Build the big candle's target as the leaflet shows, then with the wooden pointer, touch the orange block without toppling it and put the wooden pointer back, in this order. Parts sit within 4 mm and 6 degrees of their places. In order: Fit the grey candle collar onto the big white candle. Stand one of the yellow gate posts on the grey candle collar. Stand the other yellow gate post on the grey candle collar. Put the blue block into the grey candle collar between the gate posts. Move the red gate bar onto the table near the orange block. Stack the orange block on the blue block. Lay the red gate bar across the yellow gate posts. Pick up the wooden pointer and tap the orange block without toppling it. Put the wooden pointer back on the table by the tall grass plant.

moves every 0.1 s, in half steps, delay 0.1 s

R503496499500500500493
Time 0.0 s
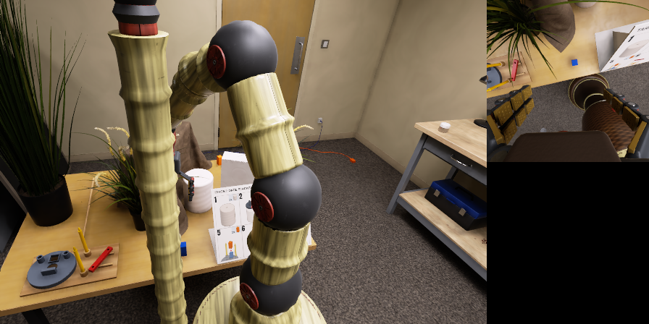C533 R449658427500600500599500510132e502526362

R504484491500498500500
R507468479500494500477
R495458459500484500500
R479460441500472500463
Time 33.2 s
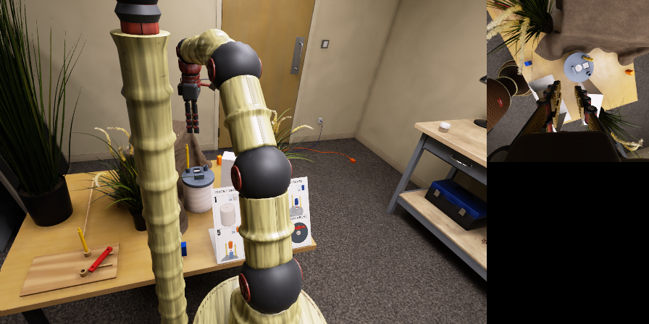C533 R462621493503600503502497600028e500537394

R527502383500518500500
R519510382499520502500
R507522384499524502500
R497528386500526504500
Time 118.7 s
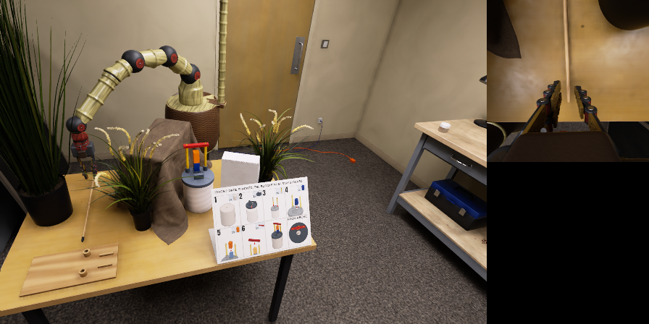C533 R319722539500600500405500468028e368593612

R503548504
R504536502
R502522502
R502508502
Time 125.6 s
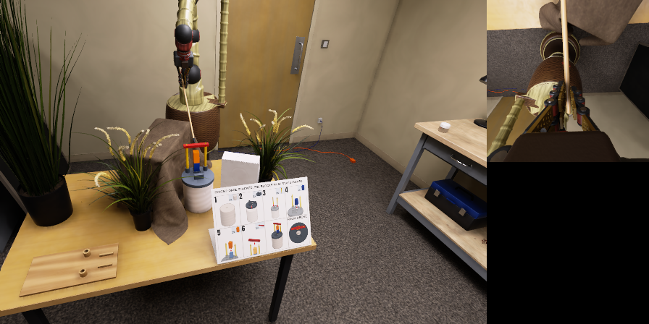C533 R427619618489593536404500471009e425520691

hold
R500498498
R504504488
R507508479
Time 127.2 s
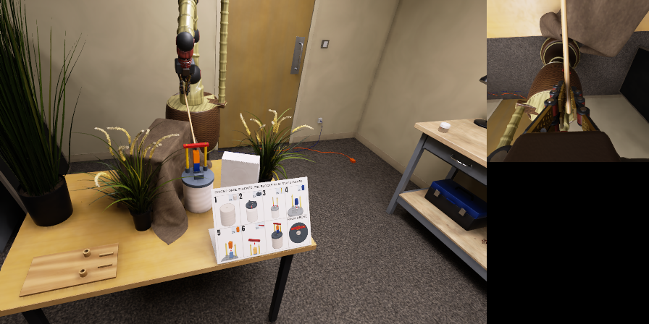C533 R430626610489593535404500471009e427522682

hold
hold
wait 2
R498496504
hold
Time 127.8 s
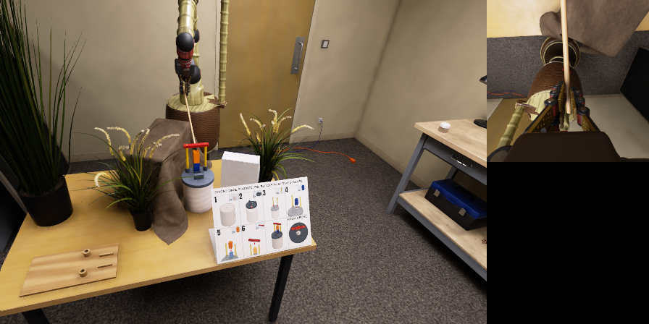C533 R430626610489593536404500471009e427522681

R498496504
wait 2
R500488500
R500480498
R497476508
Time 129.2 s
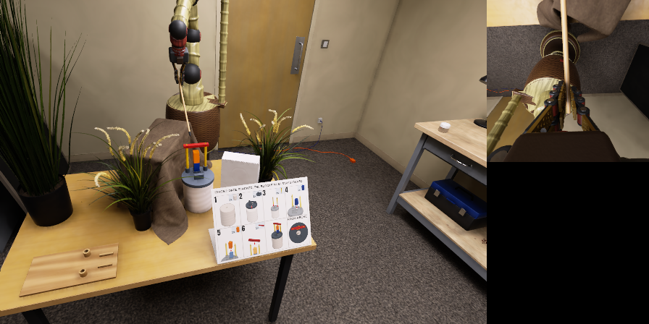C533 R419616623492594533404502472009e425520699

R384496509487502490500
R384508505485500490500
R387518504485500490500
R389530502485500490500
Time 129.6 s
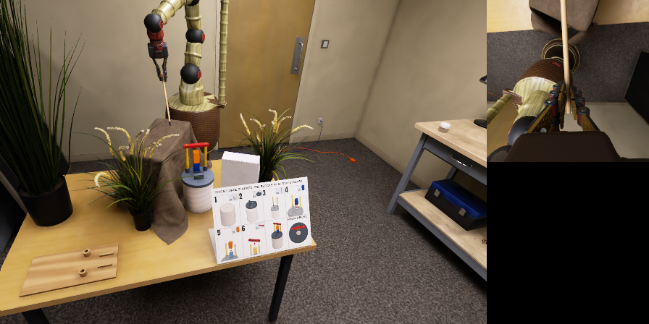C533 R396615625502597525404509473009e427520703

R389538498485500490500
R394548496485500490500
R398556493485500492500
R406566492485500492500
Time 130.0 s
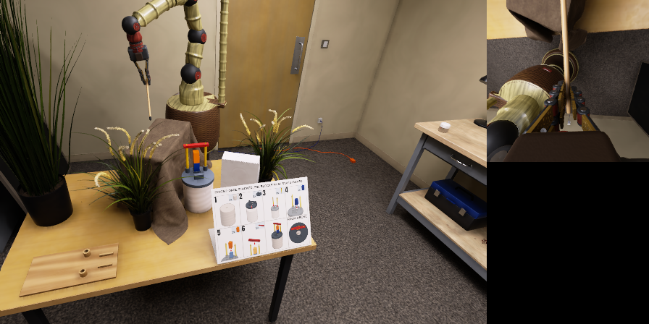C533 R374623624512598514405515472009e423520695

R411570489485500492500
R417576485487500492500
R422580480489498495500
R428586477488498496500
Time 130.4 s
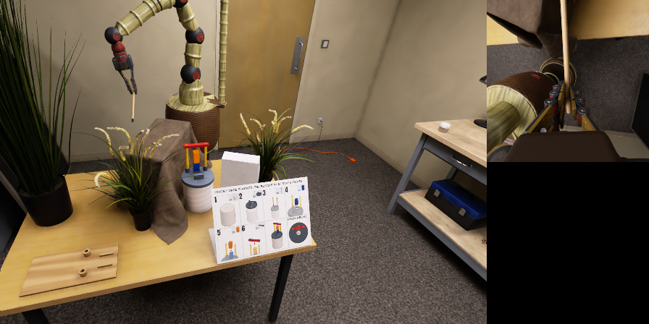C533 R355637622519598505406520471009e411523683

R433588473490500499500
R439590472490500499500
R444592469492500499500
R450596463492500501500
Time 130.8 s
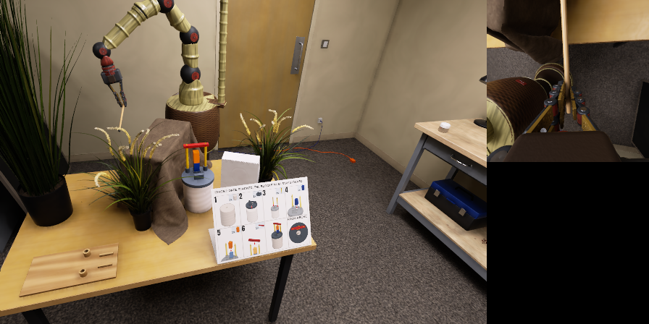C533 R341655617522597499407521469009e394530672

R455596460494500503500
R461596457495500505500
R466596451495500505500
R473596446497500508500
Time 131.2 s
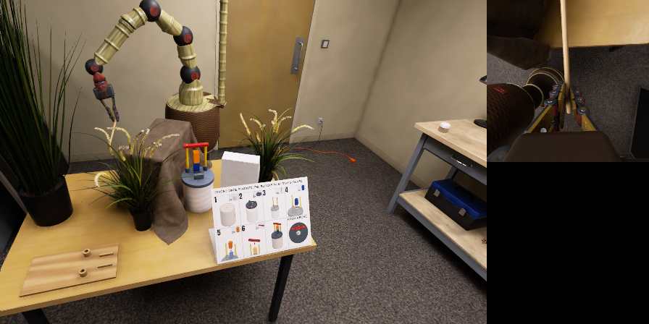C533 R331675609522597495407520468009e379541661

R475592440497500510500
R480590435499500510500
R483588429499500510500
R488582422501500510500
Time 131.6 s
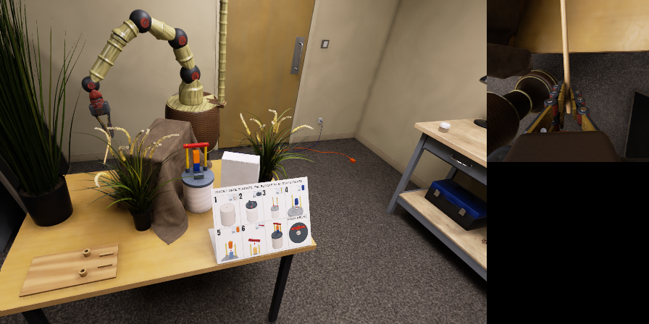C533 R325695597518598495407515468009e370553649

R491576416500500512500
R494568408502500512500
R496562405502500512500
R497554399500500512500
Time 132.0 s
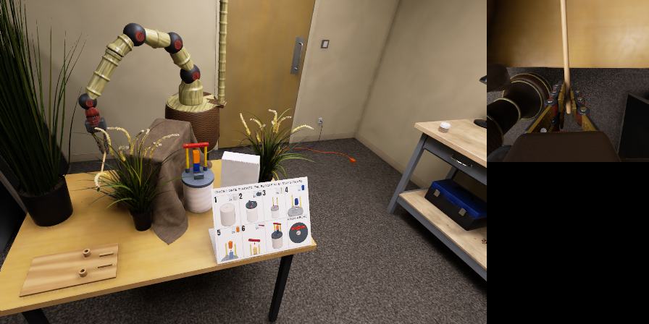C533 R321711580511599498406510468009e366568635

R499546395501500510500
R500538393501500510500
R500534391503500510500
R501528399501500508500
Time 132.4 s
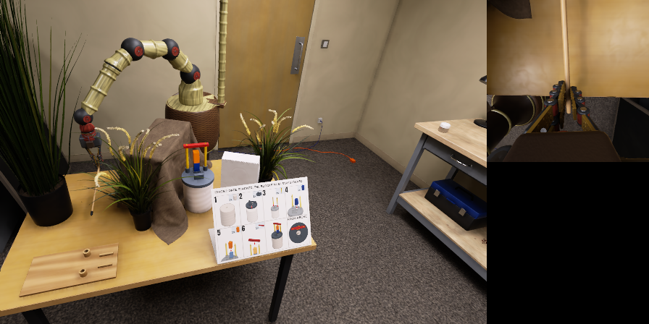C533 R320721559505600501405505468009e366583621

R501524413501500506500
R499524441
R502528470498500504500
R503528490
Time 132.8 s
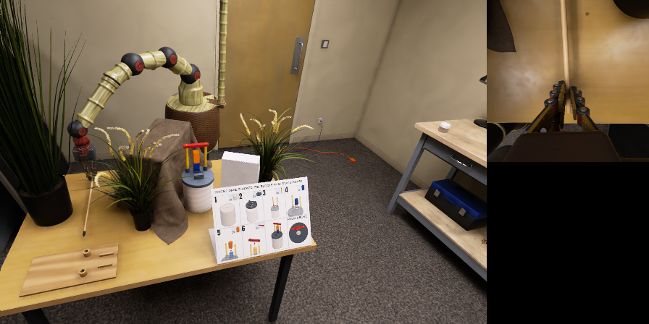C533 R319727541501600504405502468009e367597611

R502522498
R502512500
hold
hold
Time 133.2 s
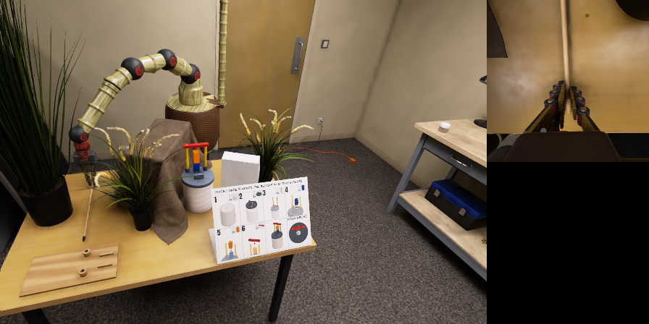C533 R319732540500600502405500468009e367601610

hold
hold
R504498502500500500515
hold
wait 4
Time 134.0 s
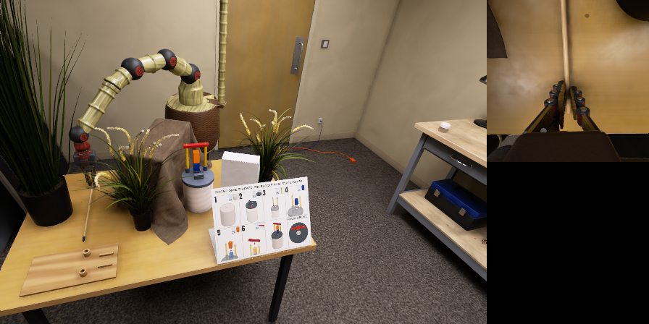C533 R319732540500600502405500468011e367601610

R502498502
hold
hold
hold
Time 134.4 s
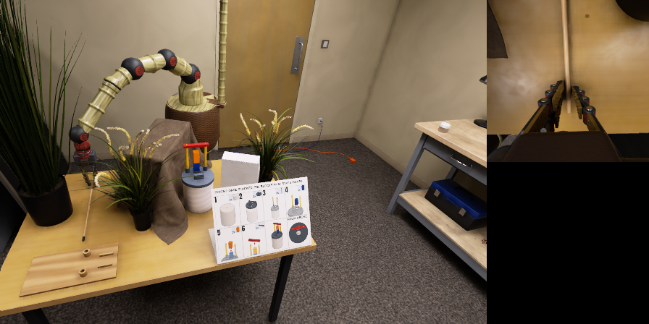C533 R319732540500600502405500468023e367601610

hold
R502482502
R503466504
R502452516
R504452535
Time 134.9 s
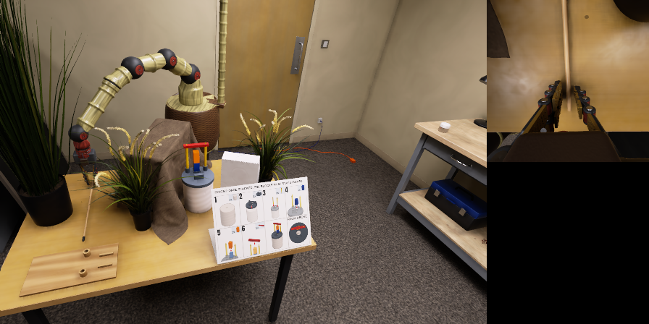C533 R319730540500600502405500468024e368599610

R505454557
R503452573
R499440574
R496426566
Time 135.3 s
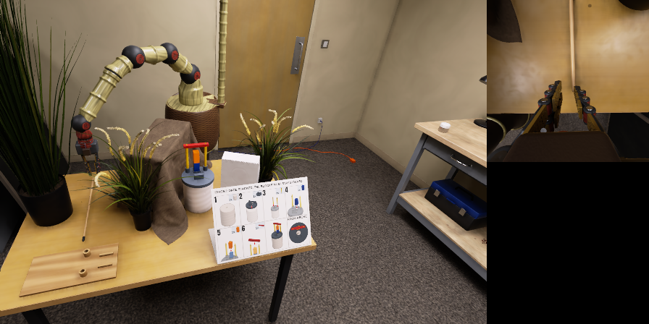C533 R319721550499600502405500468024e368586617

R490418545
R491420527
R489436507
R492454497
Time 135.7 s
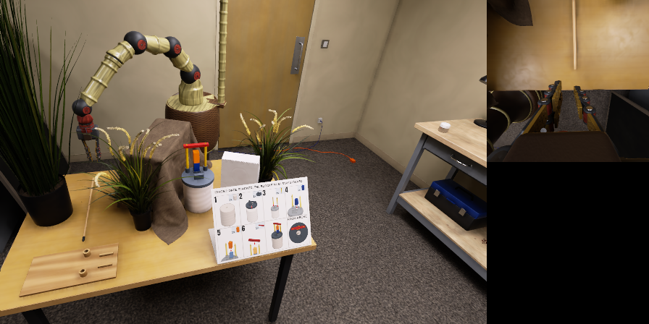C533 R318706560499600501405500468024e370572625

R497474496
hold
hold
hold
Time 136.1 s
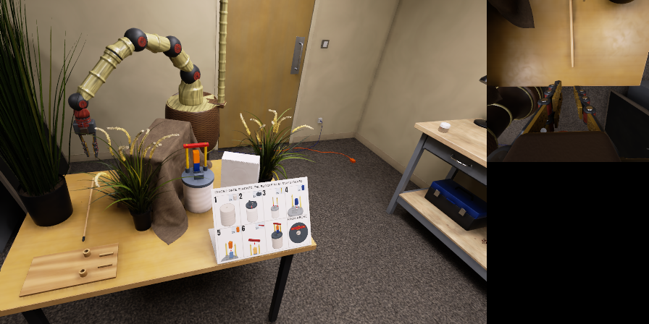C533 R316700560500600502405500468024e370570626

hold
hold
R506496501
hold
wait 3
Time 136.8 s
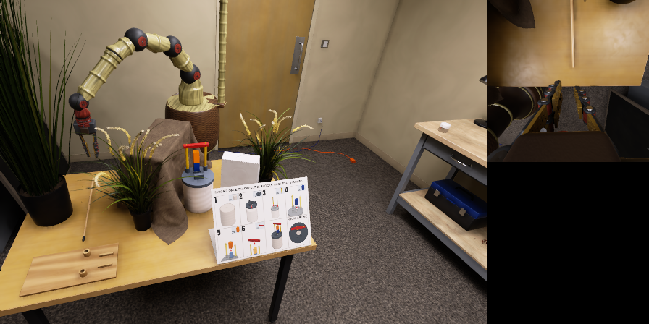C533 R317700560500600502405500468024e370570626

hold
hold
hold
hold
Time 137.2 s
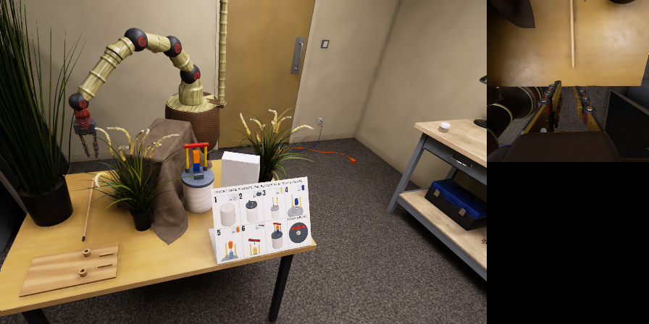C533 R317700560500600502405500468024e370570626

hold
hold
hold
hold
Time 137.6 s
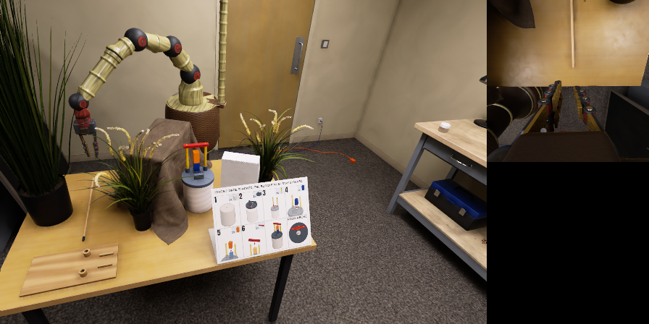C533 R317700560500600502405500468024e370570626

done
